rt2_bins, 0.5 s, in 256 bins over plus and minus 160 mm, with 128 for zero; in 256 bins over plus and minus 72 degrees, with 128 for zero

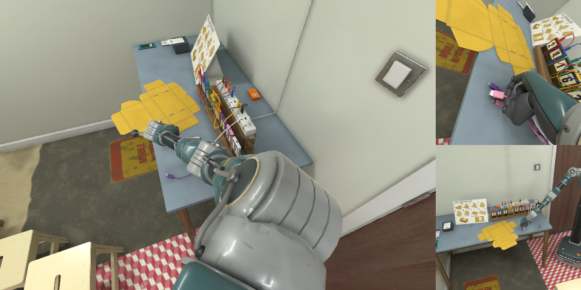R 555 -524 821, -9 -4 -99, 40 -92 0, 0, tips 18 38 106, 22 52 108, 7 43 64, -10 41 58, -22 41 52. Base. Head -65 52. Camera 86 -73 1589, 26 -55 -79, -90 -43 0

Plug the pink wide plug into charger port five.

0 121 125 153 128 128 128 255 128 128 128 128 128 128 128 129 127 128 129 127 128 128 128 128 128 128 128 128
